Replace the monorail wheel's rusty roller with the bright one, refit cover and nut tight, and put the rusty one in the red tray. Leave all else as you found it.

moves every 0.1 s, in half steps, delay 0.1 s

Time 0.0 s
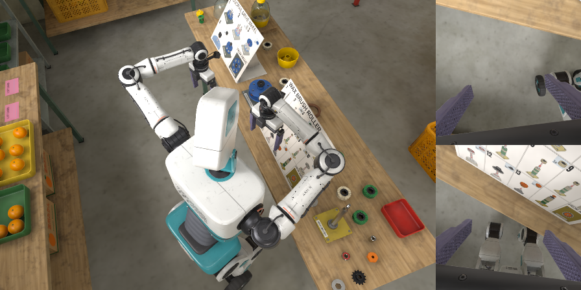C558 R534781429500600500566500425128e580731372 L468788501500600500566500425128e401722467

hold
R500494500 L500494500
R500480500e500482500 L500482500e500482500
R500464500e500464500 L500464500e500464500
R500454500e500456500 L500454500e500456500
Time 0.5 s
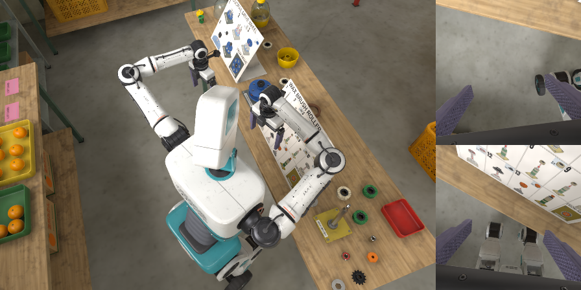C558 R534777429500600500566500425128e580730372 L468785501500600500566500425128e401721467

R500450500e498454501 L500450500e502454499
R500456500e498456501 L500454500e500456500
R500462500e500460500 L500462500e500460500
R500472500e502466499 L500472500e499466503
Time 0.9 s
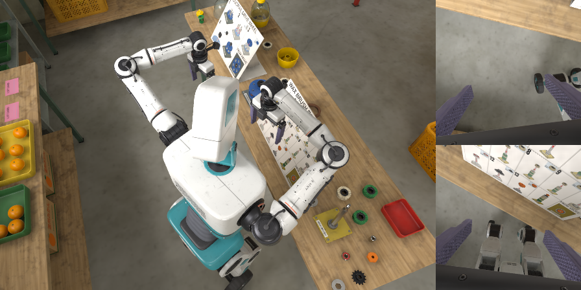C558 R534767429500600500566500425128e579720372 L468774501500600500566500425128e401711467

Le498480501
hold
hold
hold
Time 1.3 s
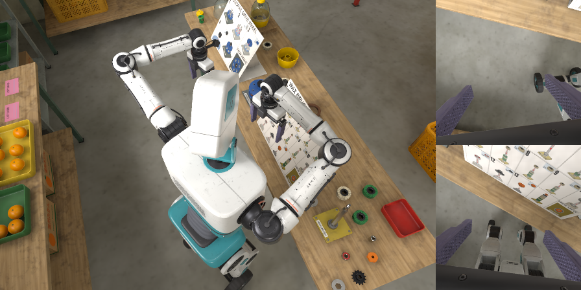C558 R534765429500600500566500425128e580715372 L468772501500600500566500425128e401706467

hold
R513492494500502500500e506482487
R531486485500504500500e517466469
R558476472500508500500e530456445
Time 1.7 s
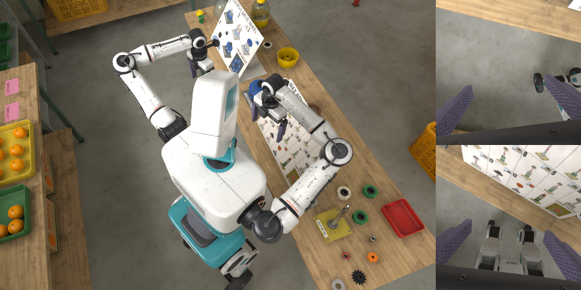C558 R536764429501600500565500424128e580714371 L468772501500600500566500425128e401706467

R579468460500514500500e538464432
R590462454500516500500e539478429
R594460453500514500500e534472425
R594458453498514501500e527472425
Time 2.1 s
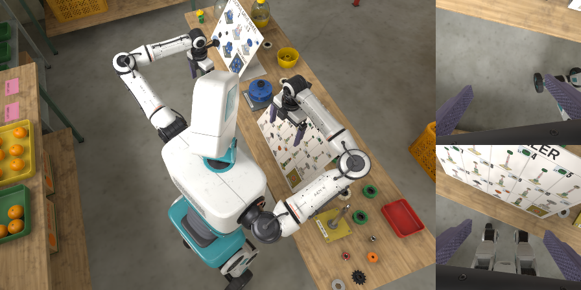C558 R554756420500600500557500418128e588706357 L468772501500600500566500425128e401706467

R594460453498516501500e518472430
R595460455499516498500e512472430
R596460452499514498500e507472434
R596460452499514498500e503474440
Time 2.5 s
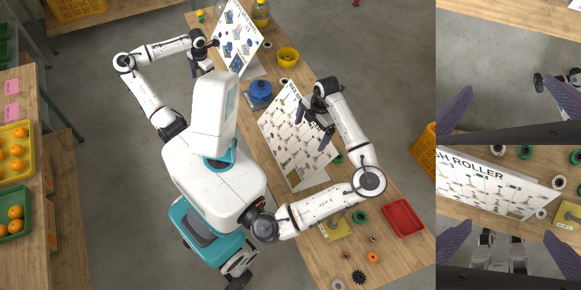C558 R575747409500600500547500412128e593700340 L468772501500600500566500425128e401706467

R595460455499516498500e497474448
R594460453497516499500e493476456
R594460453500516500500e491474461
R593462456500514500500e490478470
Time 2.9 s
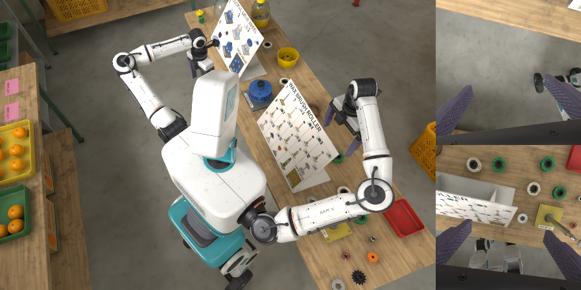C558 R596738399500600500536500407128e593695328 L468772501500600500566500425128e401706467

R585464458499514498500e487478481
R562474470499510498500e490482491
R538484483499506498500
R518492492
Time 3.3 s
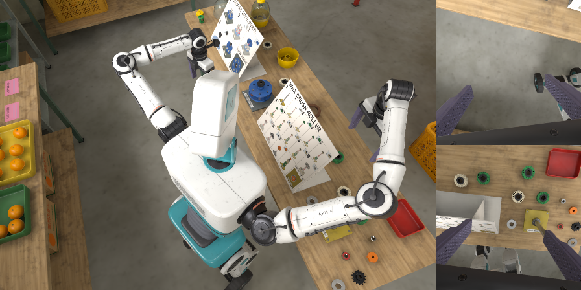C558 R612731390499600501528501404128e590690323 L468772501500600500566500425128e401706467

R506498498
R500500500499500498500
hold
hold
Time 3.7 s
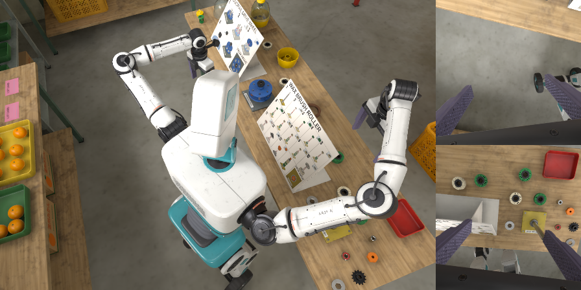C558 R614731390500600500527500404128e590690323 L468772501500600500566500425128e401706467

R501500502 B501500504
B502500512
B503500521
L498500501 B504500530
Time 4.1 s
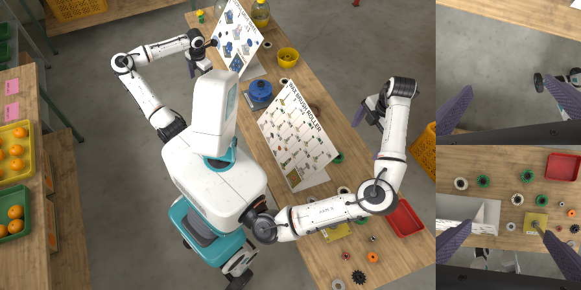C558 R613731393500600500530500404128e591690325 L465772501500600500568500427128e399706466

B506500538
R499500503 B507500545
B508501551
L498500501 B509501558
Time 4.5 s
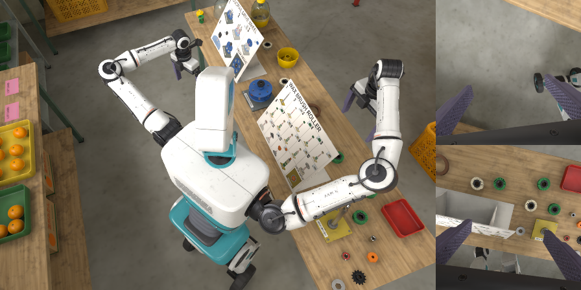C558 R609731412500600500541500409128e596690340 L449772500500600500576500436128e389706458

B509501564
B510500569
L499500498 B511500573
B512501576
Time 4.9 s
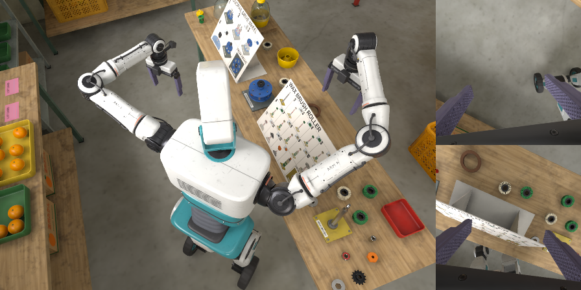C558 R598731441500600500559500419128e599690367 L423772495500600500588500452128e374706442

R499500503 B512501578
B512501579
B512501580
B512501580
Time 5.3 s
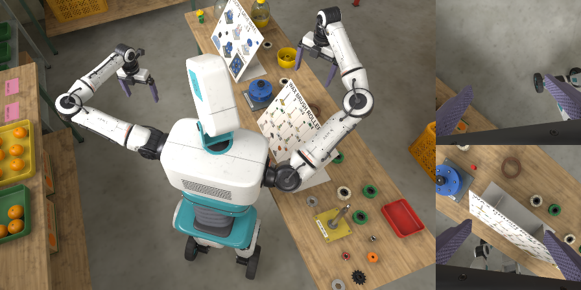C558 R577731473500600500577500436128e596690400 L395772482500600500597500475128e359707419

B511501578
B511501576
B511501572
B511500568
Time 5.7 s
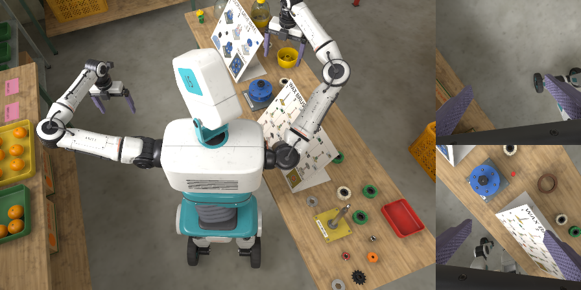C558 R550731497500600500590500456128e586690432 L371772462500600500600500499128e351707393

R502500499 B510500563
B508501558
B507501552
B507500545
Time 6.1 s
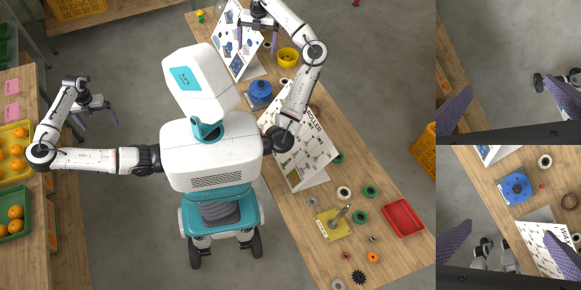C558 R525731511500600500597500474128e572690455 L356772443500600500598500518128e349707370

L501500502 B506500537
R503502501 B504500528
R502500499 B503500520
B502500512
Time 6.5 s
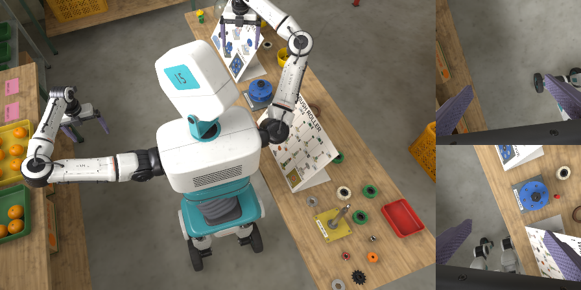C558 R510731517500600500599500484128e561690467 L349772432500600500596500528128e351706357

R503500501 L501500502
hold
R502500499
hold
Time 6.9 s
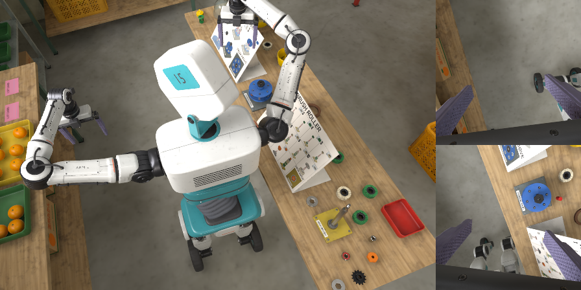C558 R509731518500600500599500485128e560690470 L348772431500600500596500530128e351706355

L500500500
hold
hold
R509510501500514500460
R520524504500530500460
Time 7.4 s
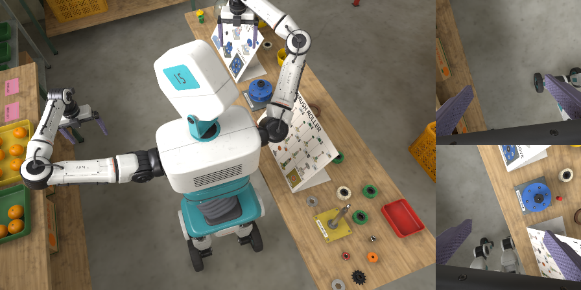C558 R509731518500600500599500484128e560690469 L348772431500600500596500530128e351706356

R537544509500552500460
R551562514500574500460
R558572516500586500470e549522490
R558574514498590501500
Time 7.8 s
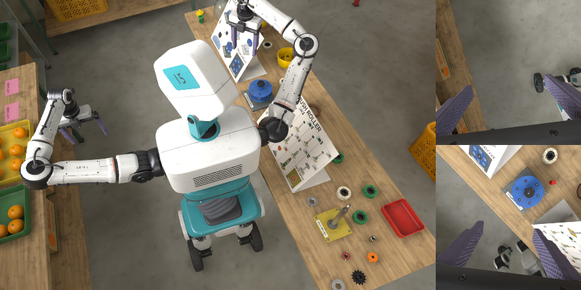C558 R518742520500600500581500442078e567694469 L348772431500600500596500530128e351706356

R555574513500592500500
R553576514500592500500
R548580511500592500500
R541584509500592500500e529524492
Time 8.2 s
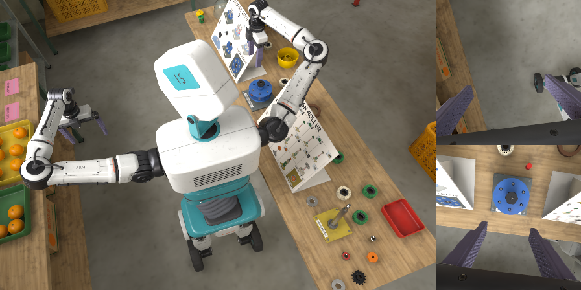C558 R530759523500600500524500403075e577700466 L348772431500600500596500530128e351706355

R530588507500592500500e525534498
R523590507500592500500e520540504
R521590506500588500500e518542504
R518582504502582499500e518542502
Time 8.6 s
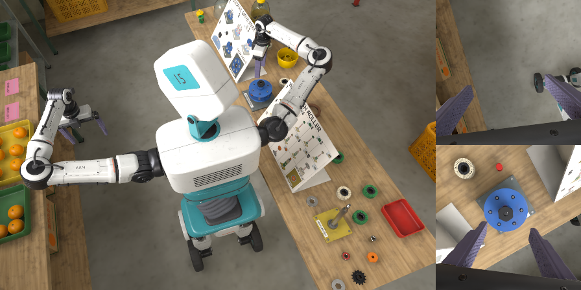C558 R536779525500600499455500411075e583708466 L348772431500600500596500530128e351706355

R513562502502562499500
R509538501500538500500
R504518501500518500500
hold
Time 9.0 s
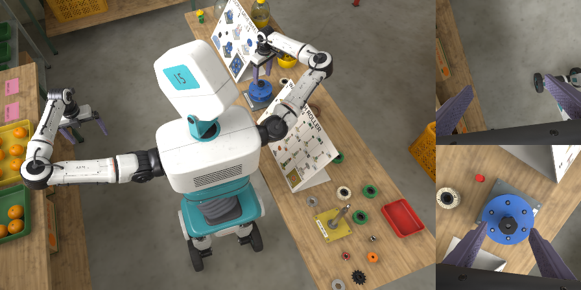C558 R539791525500600500423500436075e585714467 L348772431500600500596500530128e351706356

hold
hold
R498502501500512500481
R498506501500528500500
R498516501500540500500
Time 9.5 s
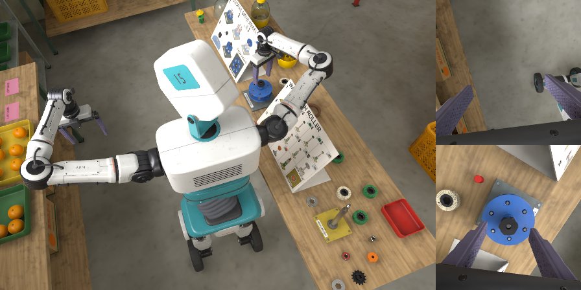C558 R539792525500600500420500439075e585714467 L348772431500600500596500530128e351706356

R500526500500546500500
R500536500500532500500e503522503
R500540500500514500500
R500532500500506500500
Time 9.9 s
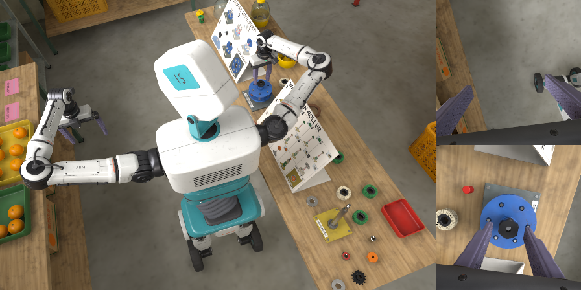C558 R539797526500600500406500465056e585717468 L348772431500600500596500530128e351706356

R500520500502502499471
R500510500
hold
hold
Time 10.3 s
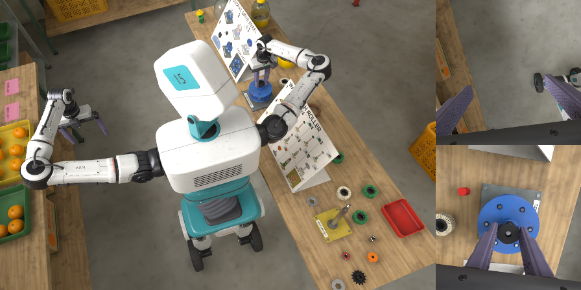C558 R539802526500600500405500467038e585719468 L348772431500600500596500530128e351706356

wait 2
R500506500498454501500
R500506500498408501500
R500506500500392500500
R500506500498392501500e500500500
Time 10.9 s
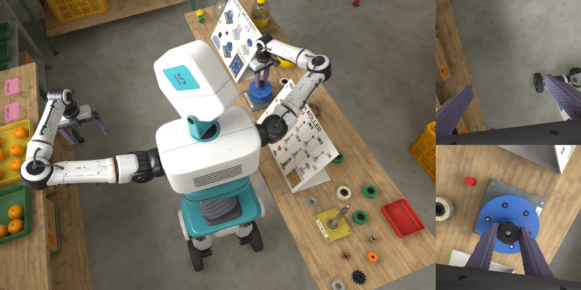C558 R539802526500600500422500438038e585720468 L348772431500600500596500530128e351706356

R500506500498392501500
R500506500498390501500
R500506500498390501500
R500506500498392501500
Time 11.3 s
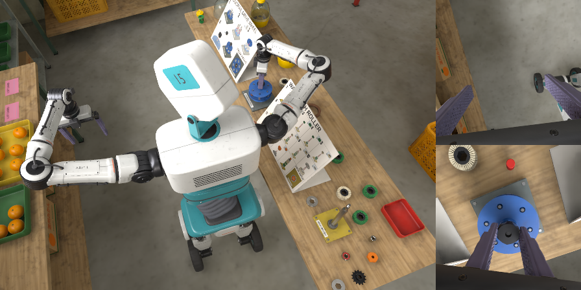C558 R539802526500600500492500400038e585721468 L348772431500600500596500530128e351706356

R500506500498392501500
R500506500500390500500e497500503
R500506500500390500500
R500506500500392500500
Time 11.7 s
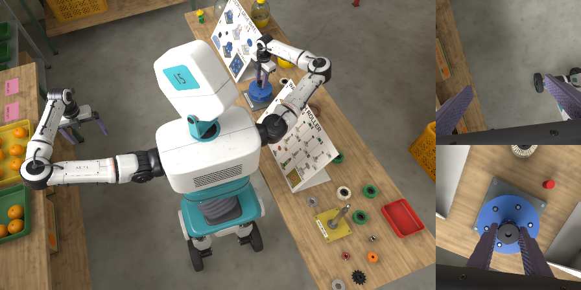C558 R539801526500600500560500420038e586722468 L348772431500600500596500530128e351706356

R500506500500392500500
R500506500500390500500
R502506499500390500500e500500500
R502506499500398500510
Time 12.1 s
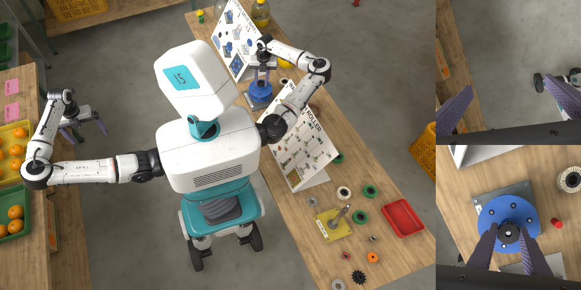C558 R539801526500600500599500489038e586723468 L348772431500600500596500530128e351706356

R502506499500434500509
R502506499500470500500
hold
R500502500
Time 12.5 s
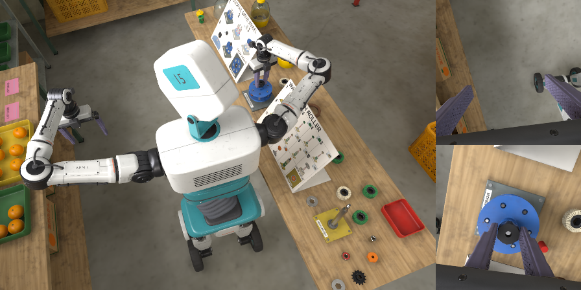C558 R539802526500600500587500549048e586723468 L348772431500600500596500530128e351706355

hold
hold
R500500500
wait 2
R500500500499548498500
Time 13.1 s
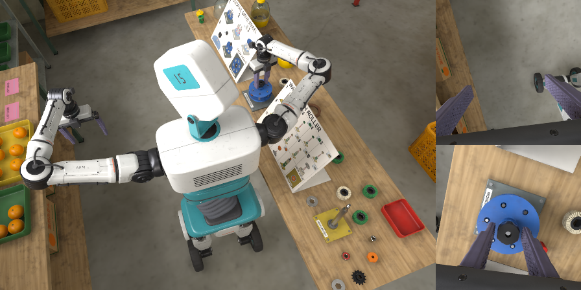C558 R539802526500600500587500550047e586723468 L348772431500600500596500530128e351706356

R500500500499596498500
R500500500500612500500e498494501
R500500500500614500500
R498500501500614500500
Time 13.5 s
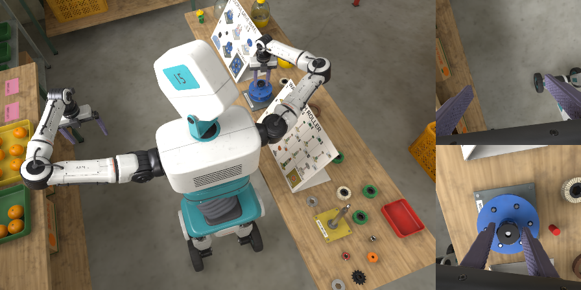C558 R539802526501600500600500505047e586722468 L348772431500600500596500530128e351706356

R500500500500614500500
R500500500500614500500e501492497
R500500500500614500500
R500500500502614499500
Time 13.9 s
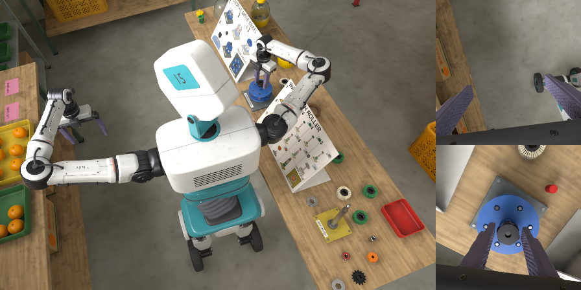C558 R539802525500600499559499419047e585722468 L348772431500600500596500530128e351706356

R500502500500614500500
R500500500500614500500e499492498
R500500500500614500500
R500500500500614500500
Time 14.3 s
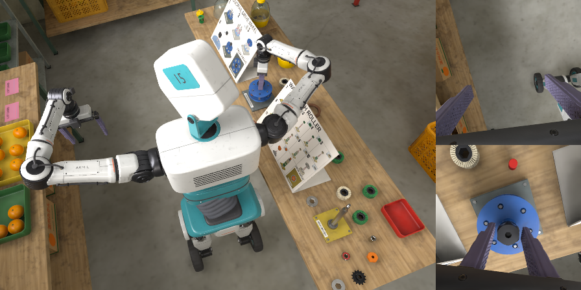C558 R539802526500600500476500403047e585721468 L348772431500600500596500530128e351706356

R500500500500614500500e499490498
R500500500500612500500
R500500500502612499500
R500500500499614498500
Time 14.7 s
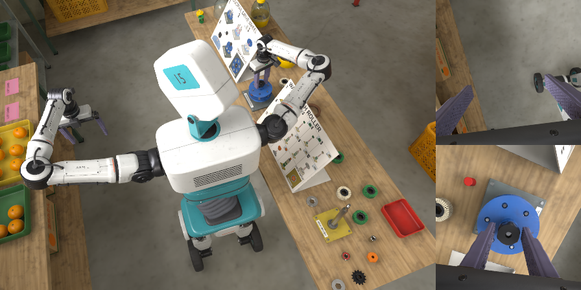C558 R539802526500600500410500456047e585719468 L348772431500600500596500530128e351706356

R500500500500614500500
R500500500500614500500e497488499
R500500500500614500500
R498498501500614500500e501508502
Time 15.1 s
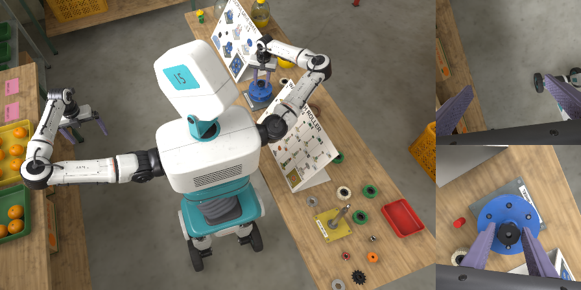C558 R539802526500600500409500541047e585718468 L348772431500600500596500530128e351706356

R500500500499614498500
R502502499499614498500
R500500500500614500500
R500500500500614500500
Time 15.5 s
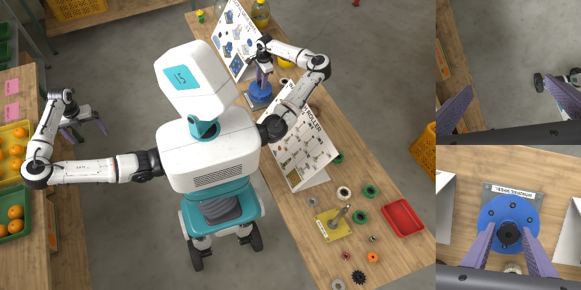C558 R539802526500600500473500596047e585719468 L348772431500600500596500530128e351706356

R500500500500604500480e496492501
R500500500500564500500
R500500500500522500500
R500500500
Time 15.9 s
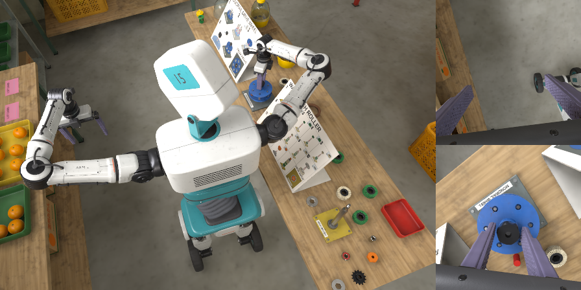C558 R539802526500600500542500591038e584718468 L348772431500600500596500530128e351706356

R500500500500492500500
R500500500500452500500
R500500500500408500500
R500500500500390500500
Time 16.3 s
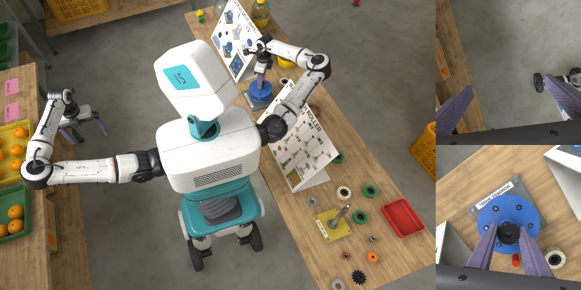C558 R539802526500600500529500596038e585718468 L348772431500600500596500530128e351706356

R500500500500388500500e500500500
R500500500500386500500
R500500500500386500500
R500500500500386500500
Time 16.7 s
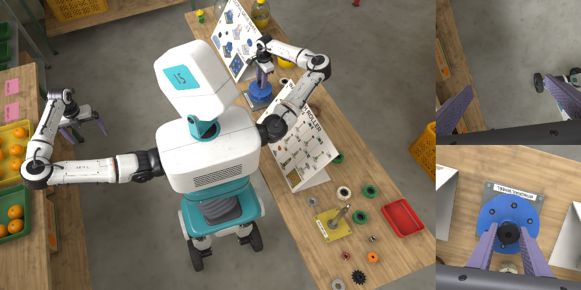C558 R539802526500600500447500585038e585719468 L348772431500600500596500530128e351706356

R500500500500386500500
R500500500500386500500e500500500
R500500500500388500500
R500500500500388500500
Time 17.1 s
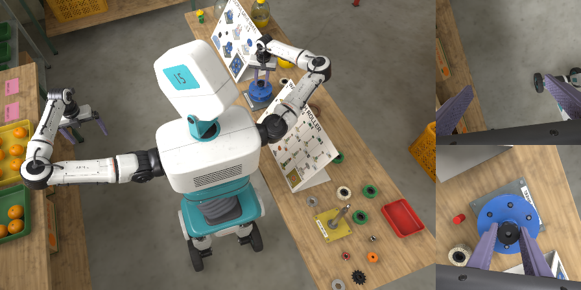C558 R539802526500600500401500513038e585720468 L348772431500600500596500530128e351706356

R502500499500386500500
R502500499500386500500
R502500499498386501500e500500500
R502500499498386501500
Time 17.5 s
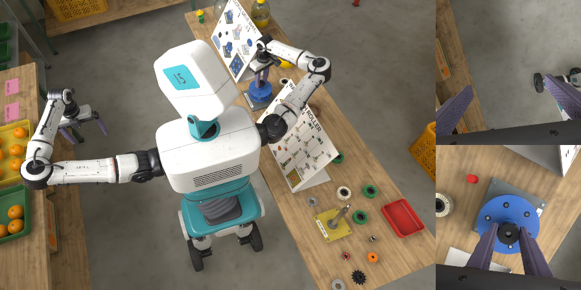C558 R539802526500600500426500433038e586722468 L348772431500600500596500530128e351706355

R502500499500386500500
R502500499500388500500
R502500499498388501500e498498501
R502500499498386501500
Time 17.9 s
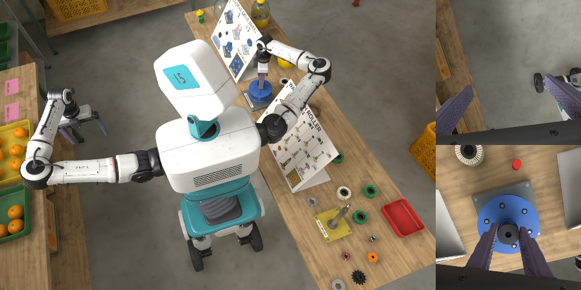C558 R539802526500600500503500400038e586723468 L348772431500600500596500530128e351706356

R502500499500386500500
R502500499500386500500
R502500499500386500500
R502500499500388500500e497498503
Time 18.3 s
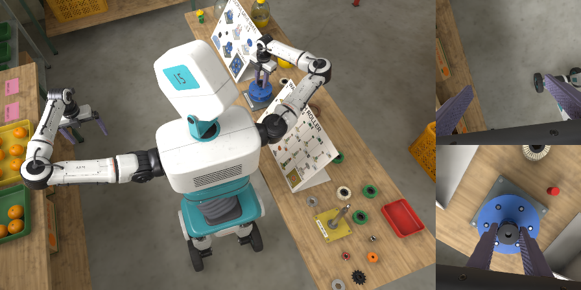C558 R539802526500600500579500438038e586724468 L348772431500600500596500530128e351706356

R502500499500388500500
R502500499500386500500
R500500500500394500510
R500500500500430500509
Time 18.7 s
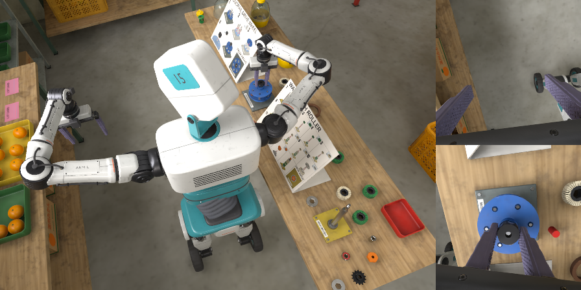C558 R539802526500600500600500509038e586724468 L348772431500600500596500530128e351706356

R500500500500470500500
hold
hold
R500500500
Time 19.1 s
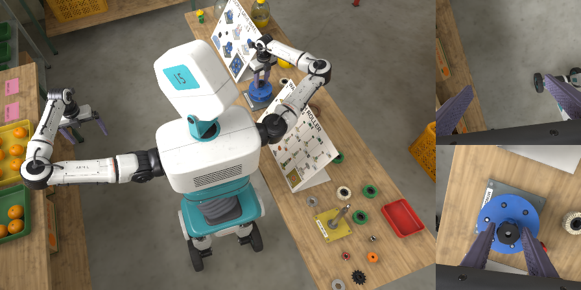C558 R539802526500600500586500551047e586725468 L348772431500600500596500530128e351706356

hold
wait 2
R500500500500548500500
R500500500500596500500e498492501
R500500500500612500500
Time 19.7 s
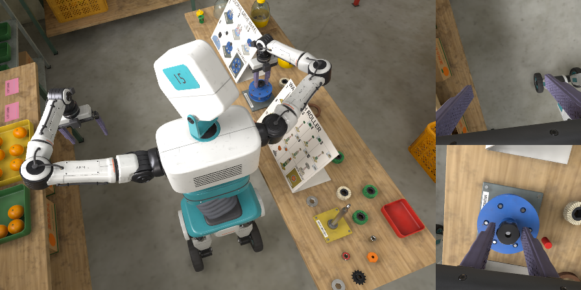C558 R539802526500600500596500527047e586725468 L348772431500600500596500530128e351706356

R498498501500614500500
R500500500499614498500
R500500500500614500500e498494501
R500500500500614500500
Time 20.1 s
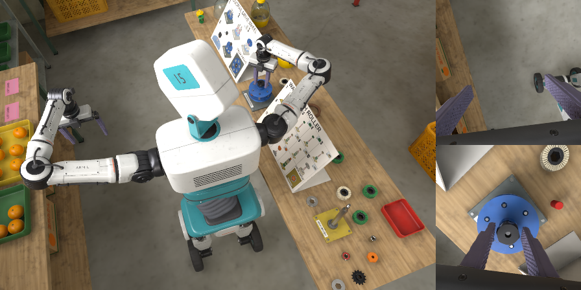C558 R539802526500600500583499444047e586724468 L348772431500600500596500530128e351706356

R500500500500614500500
R500500500500614500500
R500500500500614500500e498492501
R500500500500614500500
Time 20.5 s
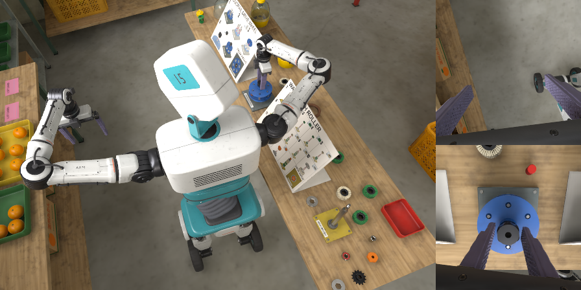C558 R539802526500600500510500400047e586723468 L348772431500600500596500530128e351706356

R500500500500614500500
R500500500500614500500
R500500500502614499500e501494497
R500500500502614499500
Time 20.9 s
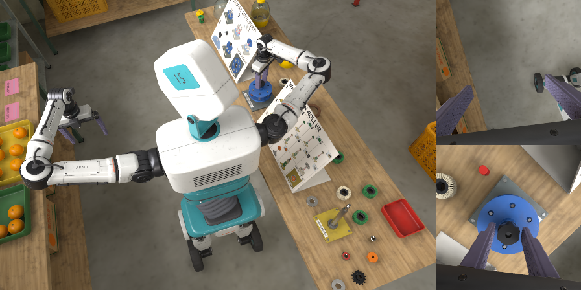C558 R539802526500600500430500429047e586722468 L348772431500600500596500530128e351706356

R500498500500614500500
R500500500500614500500e496490501
R500502500500614500500
R500500500500614500500
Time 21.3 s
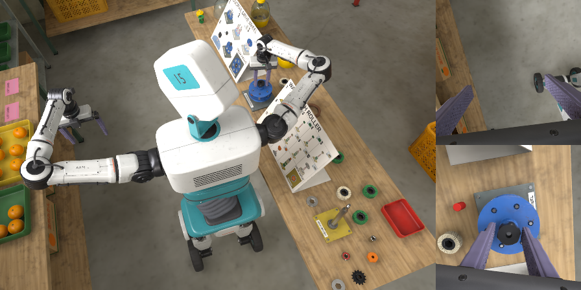C558 R539802526500600500400500509047e586721468 L348772431500600500596500530128e351706356

R500500500500614500500
R500500500500614500500
R500500500500614500500e496490501
R500500500500614500500
